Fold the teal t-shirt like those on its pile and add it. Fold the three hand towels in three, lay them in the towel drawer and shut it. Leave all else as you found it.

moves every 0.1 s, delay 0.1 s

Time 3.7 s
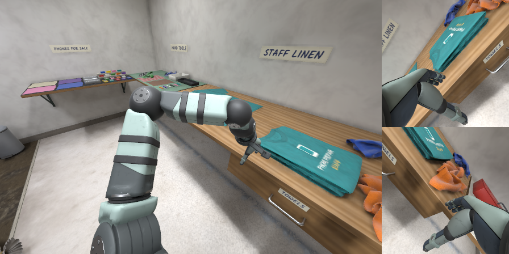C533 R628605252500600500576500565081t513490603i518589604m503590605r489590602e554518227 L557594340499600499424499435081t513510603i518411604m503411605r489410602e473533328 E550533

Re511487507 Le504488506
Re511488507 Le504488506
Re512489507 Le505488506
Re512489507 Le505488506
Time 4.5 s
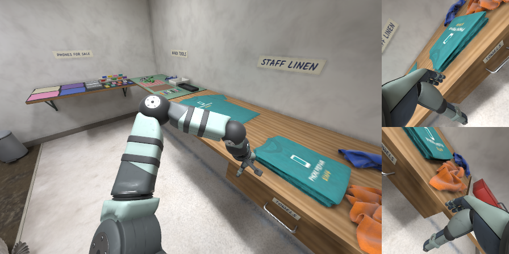C533 R628623252500600500576500565081t513490603i518589604m503590605r489590602e563525233 L557612340499600499424499435081t513510603i518411604m503411605r489410602e475540332 E550533

Re512491506 Le506489505
R499499499e512492506 Le506489505
Re512492507 Le506489505
Re512493507 Le507489505
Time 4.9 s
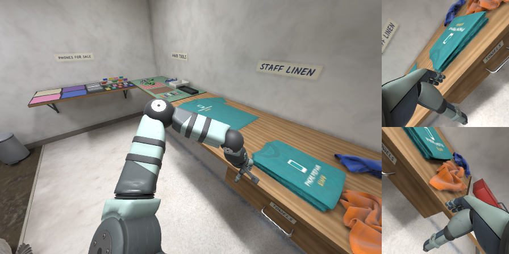C533 R628631252500600500576500565081t513490603i518589604m503590605r489590602e568530235 L557621340499600499424499435081t513510603i518411604m503411605r489410602e477544334 E550533

Re512493506 Le507489505
Re512494506 Le507490504
Re511494505 Le507490504
Re511495505 Le507491504
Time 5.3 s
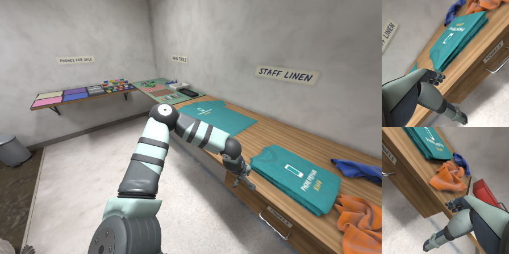C533 R628641252500600500576500565081t513490603i518589604m503590605r489590602e572536238 L557631339499600499424499435081t513510603i518411604m503411605r489410602e480548336 E550533

Re510495505 Le507491504
R500499498e510496505 Le507491504
Re510496505 Le507491503
Re509496504 L500498499e507491503
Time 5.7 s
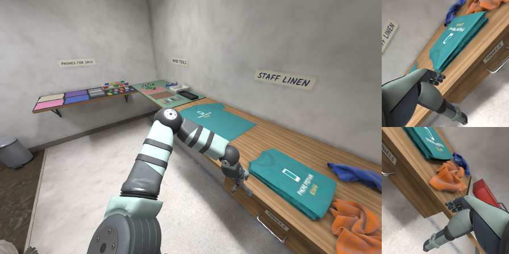C533 R627650252500600500576500565081t513490603i518589604m503590605r489590602e577542240 L557639339499600499424499435081t513510603i518411604m503411605r489410602e482553338 E550533

Re509496504 Le506492503
Re508497504 Le506493503
R499499499e507497504 Le506493502
Re506498503 Le506494502
